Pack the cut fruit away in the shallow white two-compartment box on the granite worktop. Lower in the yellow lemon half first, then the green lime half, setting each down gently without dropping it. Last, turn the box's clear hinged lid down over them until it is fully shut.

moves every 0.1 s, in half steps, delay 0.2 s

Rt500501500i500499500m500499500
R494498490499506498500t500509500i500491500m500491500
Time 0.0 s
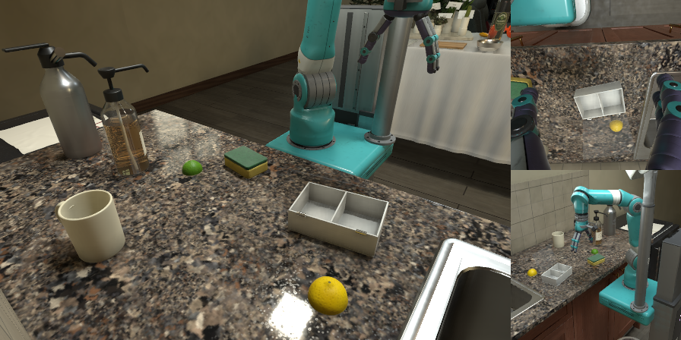C531 R563537398500600500577500436106t500437622i510562623m490562623e543496458

R483498473500514496500t500512500i500488500m500488500
R470498453499522494500t500511499i500489499m500489499
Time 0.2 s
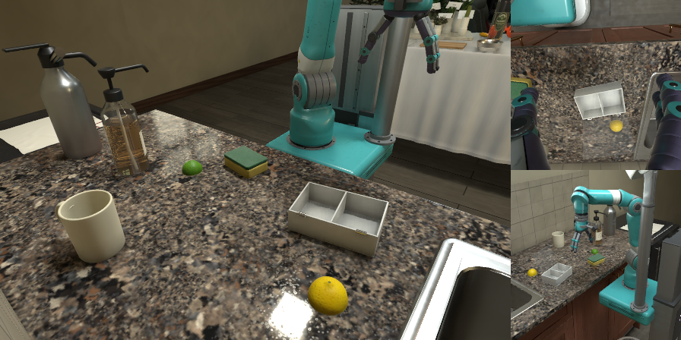C531 R563537398500600500577500436106t500438622i510561623m490561623e543496458

R460496436499530494500t500508499i500490499m500490499
R454496427497534492500t500506500i500489500m500489500
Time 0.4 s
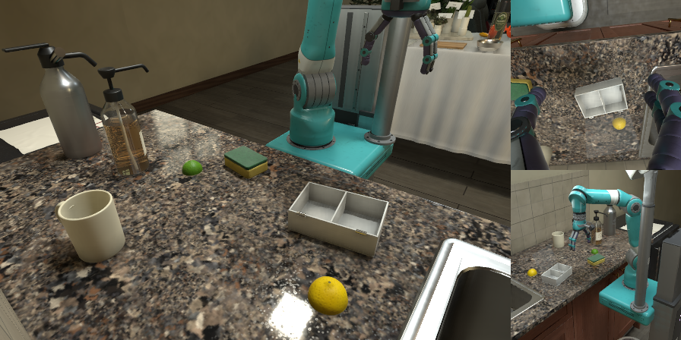C531 R561537394502600500572498431091t500446623i510552624m490552624e543496456

R454498427497536492500t500506500i500495500m500495500
R454498427497536492500t500506500i500495500m500495500
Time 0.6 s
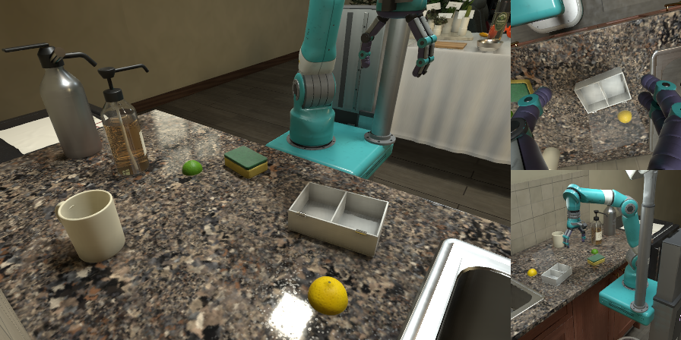C531 R557536386505600499563496423081t500451622i510546623m490546623e543497451

R454500427496536490500t500502500i500499500m500499500
R453502425496536490500t500506501i500490500m500490500
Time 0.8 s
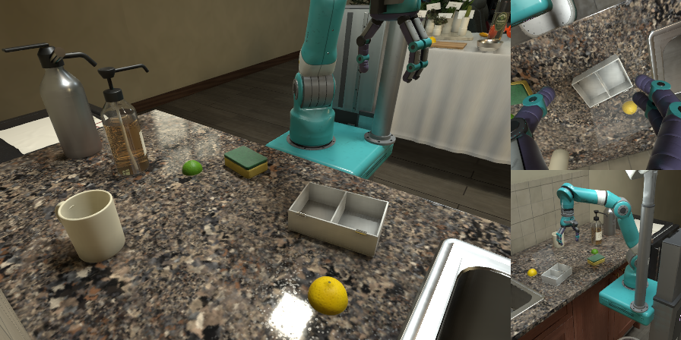C531 R552536379508600498552494415074t500454622i510542623m490542623e542499444

R453502425497536492500t500501500i500498500m500498500
R455504429493536493500t500504500i500496500m500496500
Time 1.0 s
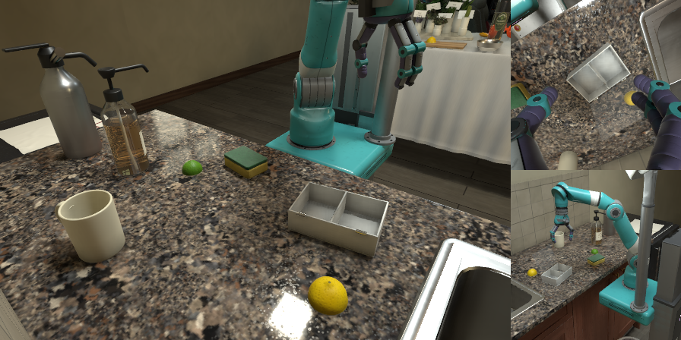C531 R547536370511599495540491409071t500456622i510541623m490541623e540503436

R457506432487534491500t500501499i500503500m500503500
R460506436483532492500
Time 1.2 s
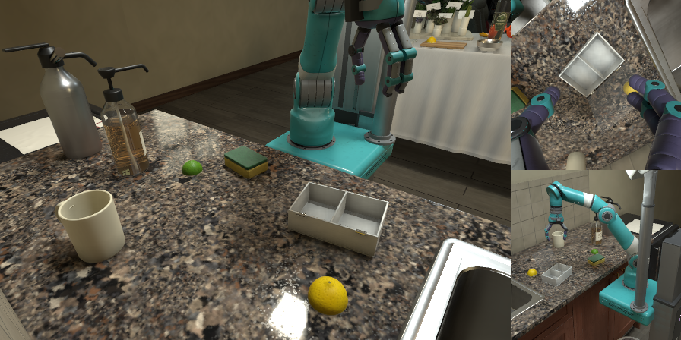C531 R542536362514599493526490404064t500458623i510537623m490537623e538507427

R461508437480530491500
R461510437480530491500
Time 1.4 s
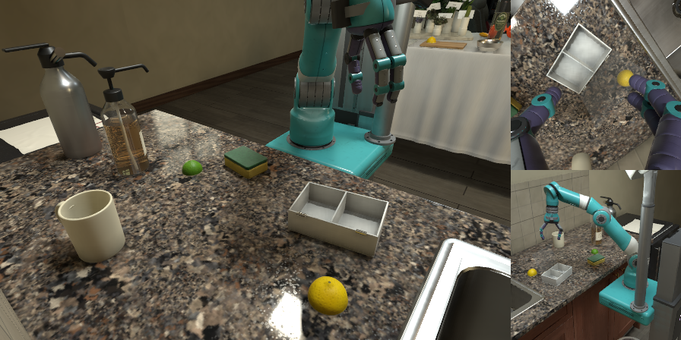C531 R537537355516598486514484402064t500460622i510538623m490538623e535512422

R461512437479532489500
R461518437479532489500
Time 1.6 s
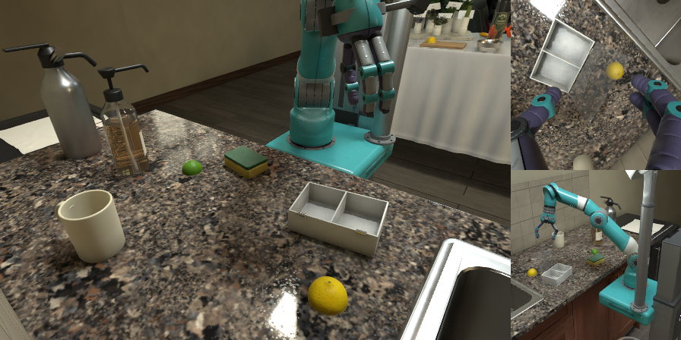C531 R533538348517596478502477403065t500460622i510539623m490539623e533515418

R462520436479530489500
R462526436481530488500
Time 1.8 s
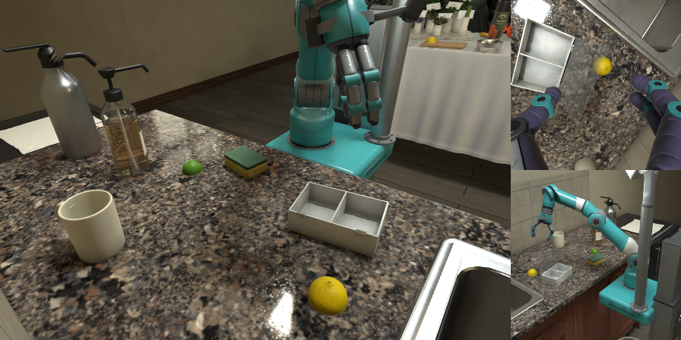C531 R529540341518593469489471405066t500460622i510540623m490540623e530517416

R461532437483532487500
R462542439486532485500
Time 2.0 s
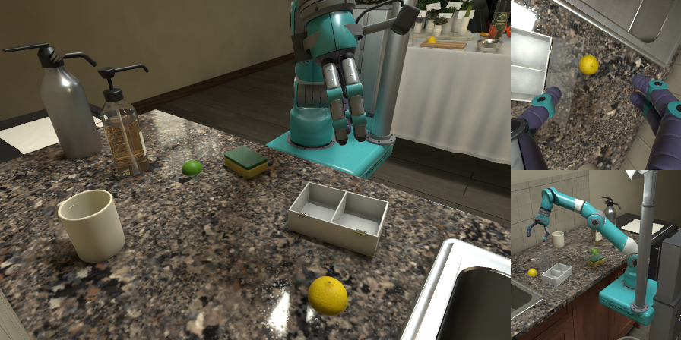C531 R525542335518590461478465409066t500460622i510540623m490540623e528519415

R465550444490532485500
R470560453495532484500
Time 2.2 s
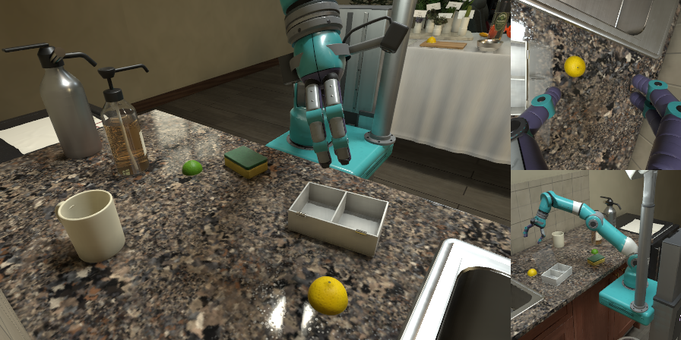C531 R521546328517587454465462414066t500460622i510540623m490540623e526521413

R477570463501532483500
R486578478509528485500
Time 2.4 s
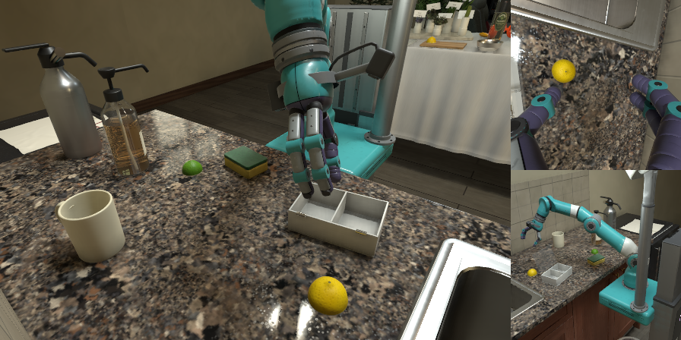C531 R517552322517585450453463420066t500460622i510540623m490540623e524525411

R494582490516522488500
R503584505521514489500
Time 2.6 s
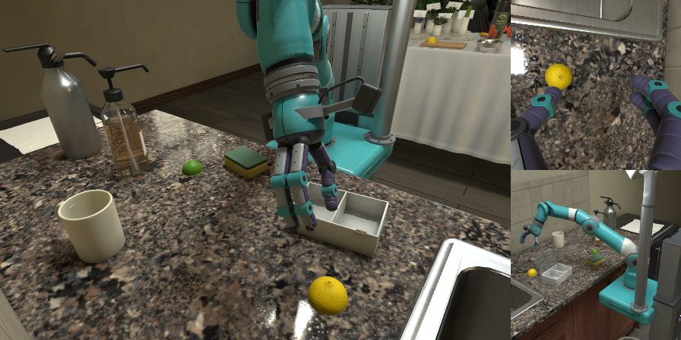C531 R515560319516585450442467426066t500460622i510540623m490540623e523528409

R511582517526506493500
R513568520526500496500
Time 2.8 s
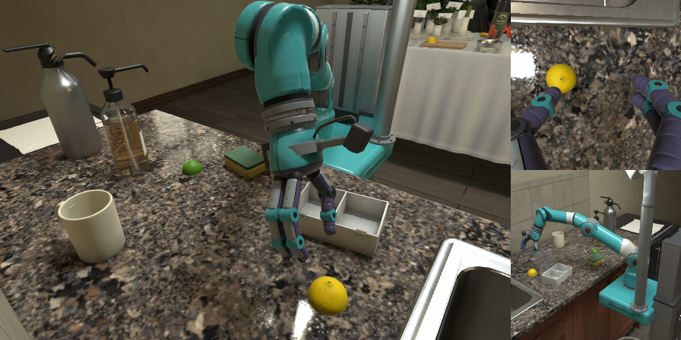C531 R514569318517588455435475428066t500460622i510540623m490540623e522531407

R512548519519500497500
R509526514511500498500
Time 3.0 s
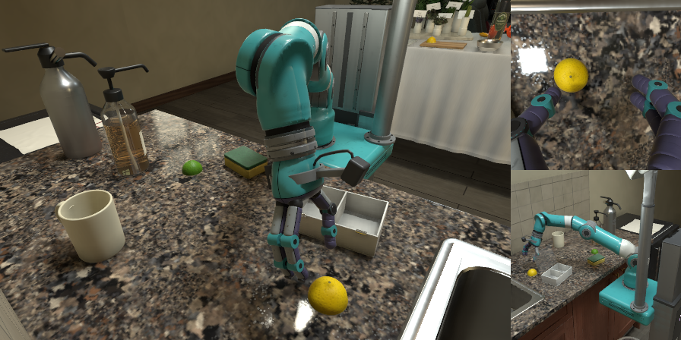C531 R516578321518591464434484427066t500460622i510540623m490540623e522535405

R504510507
hold
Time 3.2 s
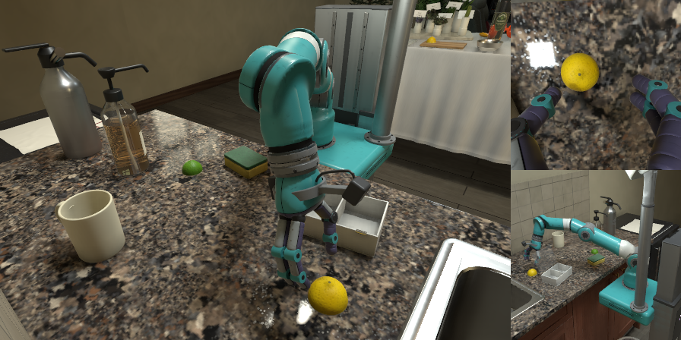C531 R517583322519593469433489426066t500460622i510540623m490540623e522538403

hold
R502502499t500501500i500499500m500499500
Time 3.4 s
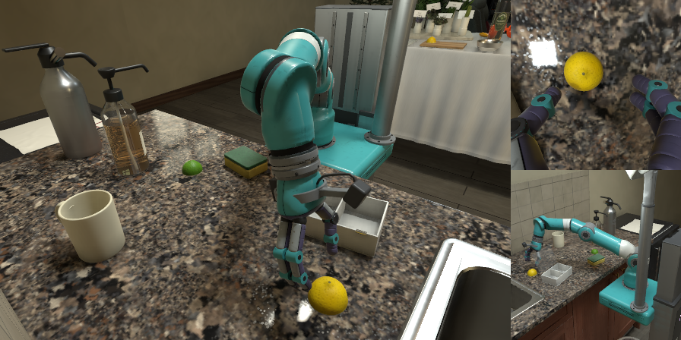C531 R517583323520593470434490426066t500460622i510540623m490540623e523537403

R509520499504500500500t500503500i500498500m500498500
R515540498509500499500t500515499i500489499m500489499
R518550498509500499500t500503500i500497500m500497500
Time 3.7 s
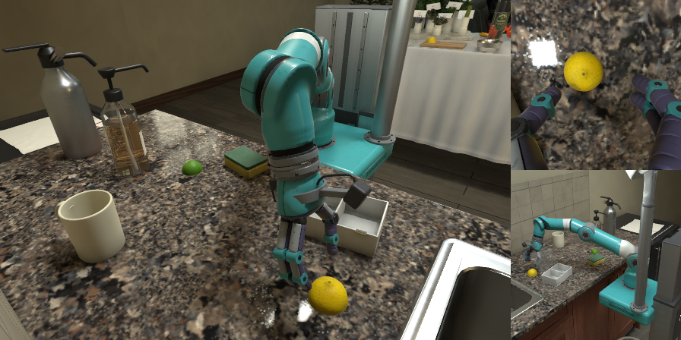C531 R517583323519593470434490426066t500460622i510540623m490540623e523537403

R518548498506500499500t500516498i500486499m500486499
R513536499503500498500t500496500i500502500m500502500
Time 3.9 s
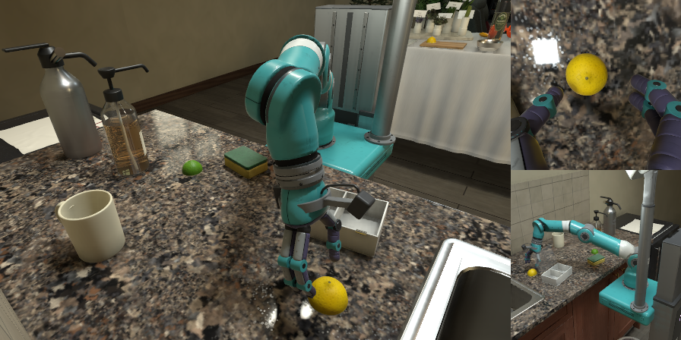C531 R519588323520594473434492426058t500464622i510536623m490536623e523540402

R506522499
R500510500t500490501
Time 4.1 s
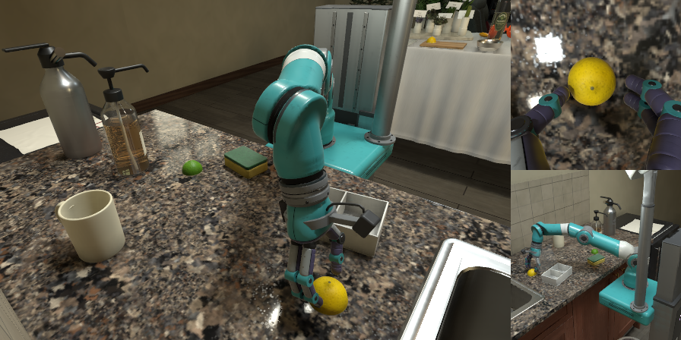C531 R521593323520595475433495426049t500469622i510532623m490532623e524542401

R500502500501500502500t500495500
Rt500499500
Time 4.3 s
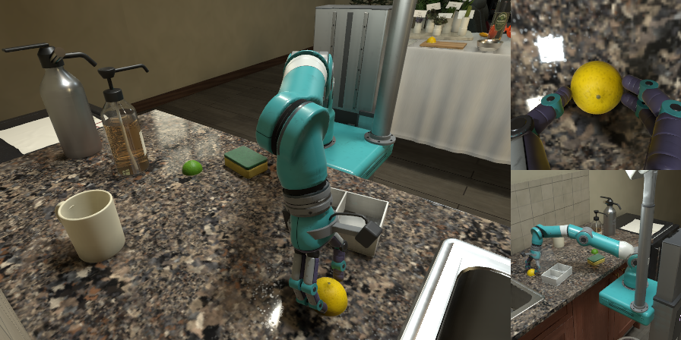C531 R522596322521595476433496425050t500468622i510532623m490532623e524543400

R500500500500500500500
hold
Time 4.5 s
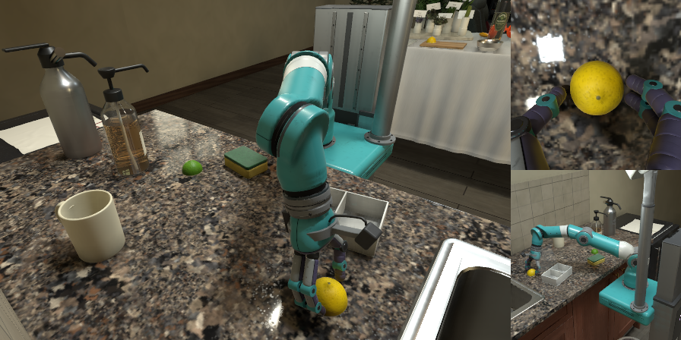C531 R522596322520595476433496425057t500464622i510535623m490535623e524544400

hold
Rt500505500i500496500m500496500
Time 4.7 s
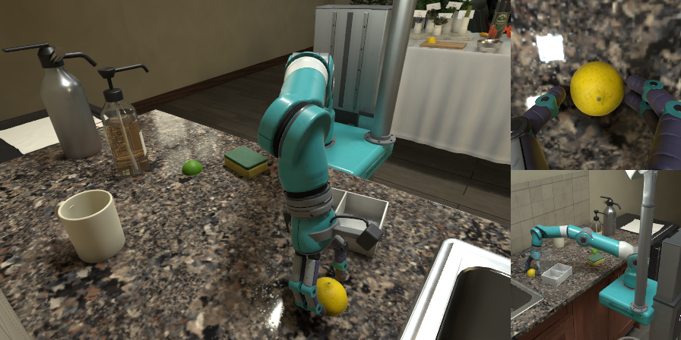C531 R522596322520595476434496425057t500464622i510535623m490535623e524544400

Ri500495500m500495500
Rt500505500i500495500m500495500
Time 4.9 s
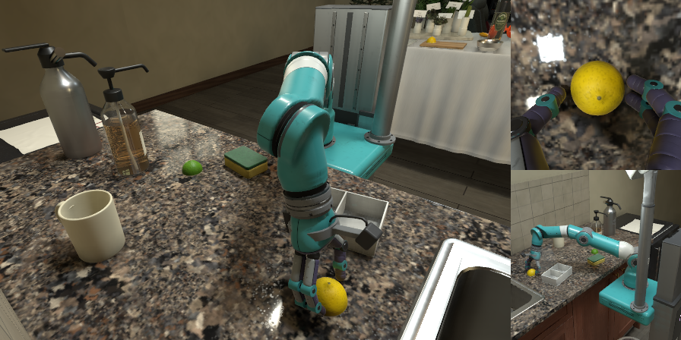C531 R522596323520595476433496425057t500464622i510535623m490535623e524543400

Rt500505500i500495500m500495500
Rt500505500i500495500m500495500
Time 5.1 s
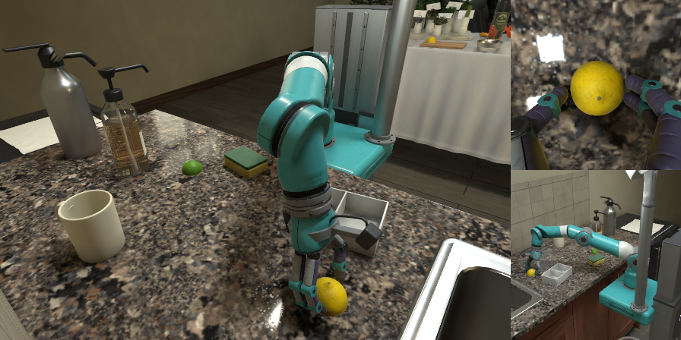C531 R522596322520595476433496425051t500467622i510533623m490533623e524543400

Rt500503500i500498500m500498500
Rt500506499i500497499m500495499
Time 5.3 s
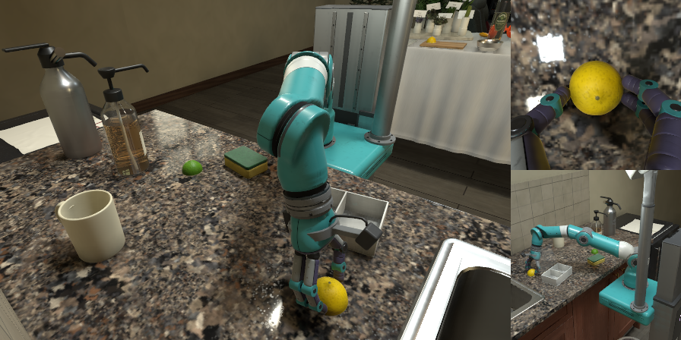C531 R522596322520595476433496425047t500469622i510530623m490531623e524543400

Rt500509498i500494499m500493499
hold
Rt500510498i500493499m500491499
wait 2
R498498501
R497494502
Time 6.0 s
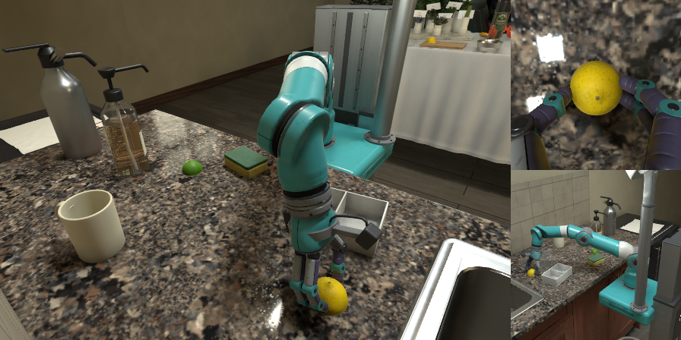C531 R522596322520595476433496425043t500471622i510527623m490529623e524543400

R488484503498498501500
R474476504497494502500
